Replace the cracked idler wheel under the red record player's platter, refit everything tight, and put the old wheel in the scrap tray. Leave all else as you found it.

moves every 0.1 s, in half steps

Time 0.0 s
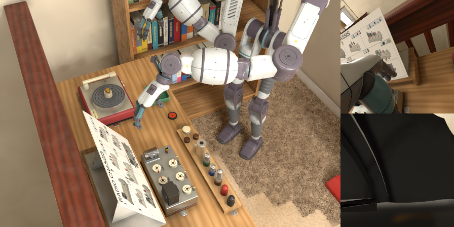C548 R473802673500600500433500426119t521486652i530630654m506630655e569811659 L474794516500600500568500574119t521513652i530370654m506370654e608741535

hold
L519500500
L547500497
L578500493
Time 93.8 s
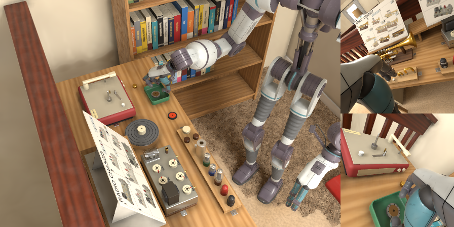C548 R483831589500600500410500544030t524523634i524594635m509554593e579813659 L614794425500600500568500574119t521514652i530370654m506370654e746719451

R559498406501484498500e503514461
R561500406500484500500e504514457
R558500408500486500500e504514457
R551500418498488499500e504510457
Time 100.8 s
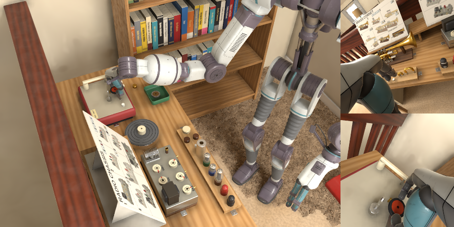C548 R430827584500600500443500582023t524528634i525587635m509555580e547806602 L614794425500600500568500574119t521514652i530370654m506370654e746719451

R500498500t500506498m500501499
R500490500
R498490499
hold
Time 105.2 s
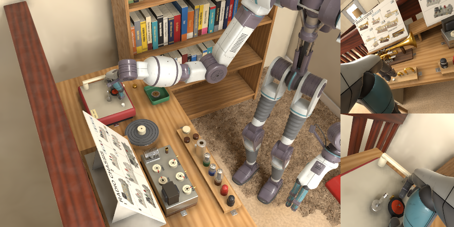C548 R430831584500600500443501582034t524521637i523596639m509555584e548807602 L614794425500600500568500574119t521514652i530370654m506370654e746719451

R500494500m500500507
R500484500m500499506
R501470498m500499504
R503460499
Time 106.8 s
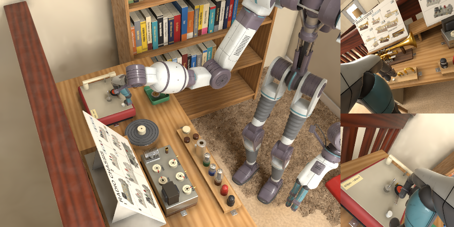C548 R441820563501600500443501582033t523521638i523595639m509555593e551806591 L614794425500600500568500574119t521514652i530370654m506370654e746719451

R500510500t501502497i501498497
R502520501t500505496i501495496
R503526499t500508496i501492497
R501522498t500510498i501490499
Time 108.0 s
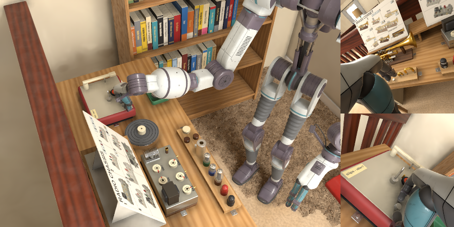C548 R441832563501600500443501582013t524534633i526581635m509555593e555808592 L614794425500600500568500574119t521514652i530370654m506370654e746719451

Rt500503499i500498499m500500498
Rt500501500i500501500m500500501
Rt500501500i500499500m500500501
Rt500504501i501496501
hold
Rt500504500i501495500
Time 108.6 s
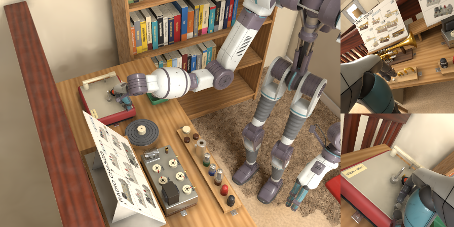C548 R441832563501600500443501582007t524539634i527577636m509555593e555808592 L614794425500600500568500574119t521514652i530370654m506370654e746719451

Rt500503500i500495500
Ri500495500
Rt500499500i500498500
Rt500500499i500499499m500500499
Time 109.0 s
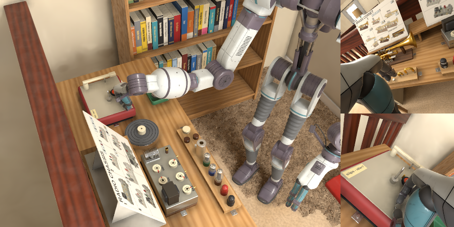C548 R441832563501600500443501582003t524540634i527572636m509555593e555808592 L614794425500600500568500574119t521514652i530370654m506370654e746719451

Rt500503498i500497498m500500496
Rt501505497i501496497
Rm500500496
Rt501506498i501495498m500500496
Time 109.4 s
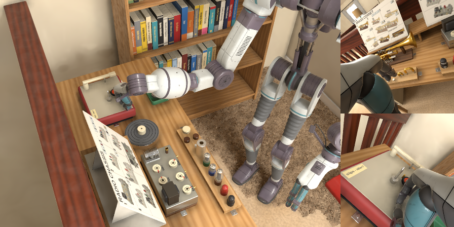C548 R441832563501600500443501582002t525541632i527572634m509555589e555808592 L614794425500600500568500574119t521514652i530370654m506370654e746719451

Rt500505499m500500496
Rm500500496
Rm500500496
R500498500
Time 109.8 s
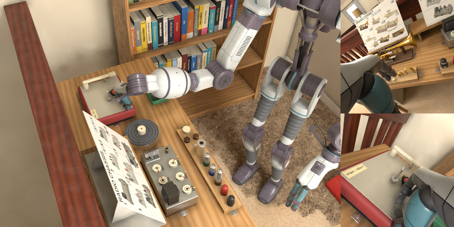C548 R441832563501600500443501582002t524541633i527571635m509555583e555808592 L614794425500600500568500574119t521514652i530370654m506370654e746719451

R500484500m500500496
R497470503
R486460523
R475462549m500501499
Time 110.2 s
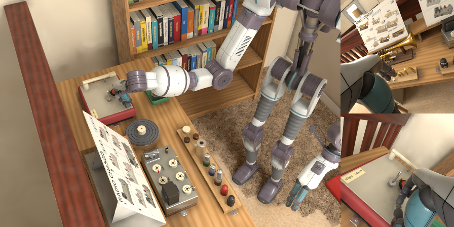C548 R440827565500600500443500582002t524541633i527571635m509555580e553807592 L614794424500600500568500574119t521514652i530370654m506370654e746719451

R461476573e470494540
R454494586e469494549
R458506576e477498543
R471512556e485500531
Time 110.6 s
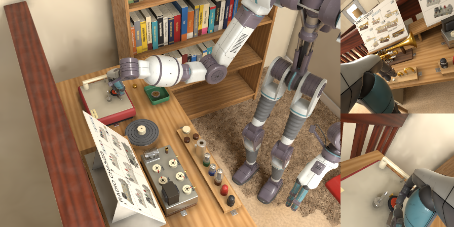C548 R431824581501600500443501582002t524541633i527571635m509556579e547806601 L614794425500600500568500574119t521514652i530370654m506370654e746719451

R485510527
R495500509
hold
hold
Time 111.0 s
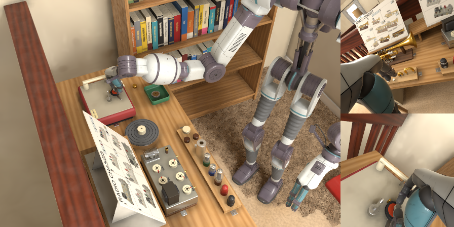C548 R430826584501600500443501582002t524541633i527571635m509556579e546806603 L614794424500600500568500574119t521514652i530370654m506370654e746719451

R499506502
R499510502
R500514500
R500512500
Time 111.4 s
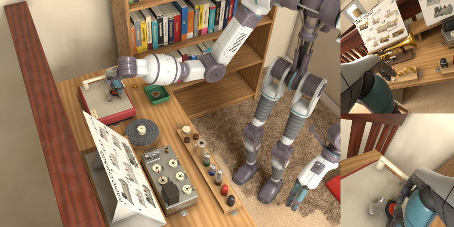C548 R430827585501600500443501582002t524541633i527571635m509556579e547806603 L614794425500600500568500574119t521514652i530370654m506370654e746719451

hold
R500502500
hold
hold
Rt502509496i501492496m500500501
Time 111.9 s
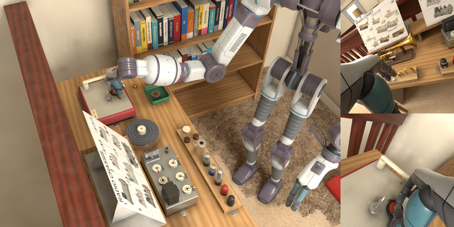C548 R430828584500600500443501582002t524541633i527571635m509556579e547806603 L614794425500600500568500574119t521514652i530370654m506370654e746719451

Rt502514494i502487494
R500506500i503487493
R500514500t502514494i503486493m500500499
R500520500
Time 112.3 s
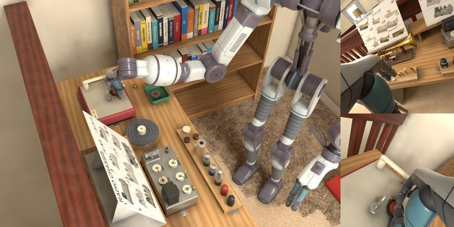C548 R429829584500600500443500582001t524542632i528571635m509556580e547806603 L614794425500600500568500574119t521514652i530370654m506370654e746719451

R500524500
R500524500
hold
hold
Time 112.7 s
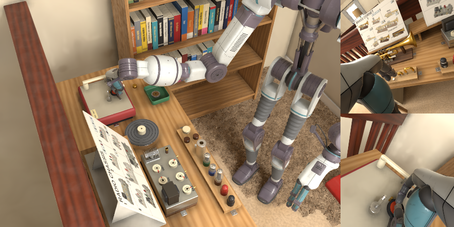C548 R430829585499600500443500582001t524542632i529571635m509556579e548807603 L615794425500600500568500574119t521514652i530370654m506370654e746719451

hold
R501504498
R501492498
R501490498
